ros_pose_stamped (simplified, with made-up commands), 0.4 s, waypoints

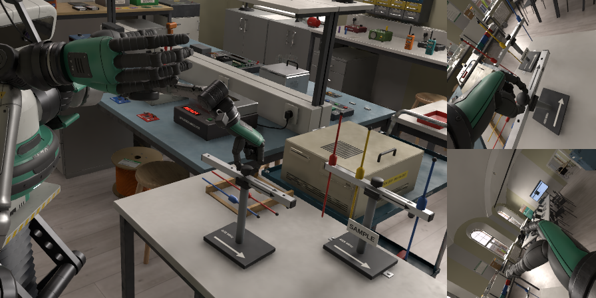R 440 -199 682, 76 63 15, 62 -77 10, 96, tips 15 -12 123, 21 106 124, 4 106 125, -13 107 122, -28 104 102. L 531 275 257, -1 0 -100, -97 -24 1, 9, tips 3 -29 124, 27 -61 125, 7 -44 69, -10 -42 62, -21 -40 56. Base. Camera 631 -828 822, -14 90 -42, 98 18 7
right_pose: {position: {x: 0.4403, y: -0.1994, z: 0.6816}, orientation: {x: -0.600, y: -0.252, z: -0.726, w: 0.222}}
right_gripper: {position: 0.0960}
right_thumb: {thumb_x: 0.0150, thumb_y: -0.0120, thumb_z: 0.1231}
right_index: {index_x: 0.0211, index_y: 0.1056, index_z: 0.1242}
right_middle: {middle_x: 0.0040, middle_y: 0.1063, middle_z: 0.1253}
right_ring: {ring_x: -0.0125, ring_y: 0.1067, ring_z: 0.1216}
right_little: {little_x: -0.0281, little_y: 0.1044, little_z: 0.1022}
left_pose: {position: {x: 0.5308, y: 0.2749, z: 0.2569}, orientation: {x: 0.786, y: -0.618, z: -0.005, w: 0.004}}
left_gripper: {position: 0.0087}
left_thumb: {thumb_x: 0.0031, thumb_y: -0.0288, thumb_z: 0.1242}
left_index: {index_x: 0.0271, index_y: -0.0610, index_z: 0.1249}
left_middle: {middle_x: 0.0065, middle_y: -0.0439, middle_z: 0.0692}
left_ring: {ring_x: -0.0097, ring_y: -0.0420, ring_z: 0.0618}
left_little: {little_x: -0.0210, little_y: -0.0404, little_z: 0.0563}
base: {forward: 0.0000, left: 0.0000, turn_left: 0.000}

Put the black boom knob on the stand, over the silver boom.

right_pose: {position: {x: 0.4409, y: -0.1986, z: 0.6815}, orientation: {x: -0.601, y: -0.251, z: -0.726, w: 0.222}}
left_pose: {position: {x: 0.5317, y: 0.2764, z: 0.2565}, orientation: {x: 0.786, y: -0.618, z: -0.005, w: 0.003}}
left_gripper: {position: 0.0072}
left_thumb: {thumb_x: -0.0041, thumb_y: -0.0300, thumb_z: 0.1243}
left_index: {index_x: 0.0339, index_y: -0.0621, index_z: 0.1250}
left_middle: {middle_x: 0.0066, middle_y: -0.0439, middle_z: 0.0693}
left_ring: {ring_x: -0.0098, ring_y: -0.0420, ring_z: 0.0617}
left_little: {little_x: -0.0206, little_y: -0.0404, little_z: 0.0565}
base: {forward: 0.0004, left: -0.0003, turn_left: -0.001}
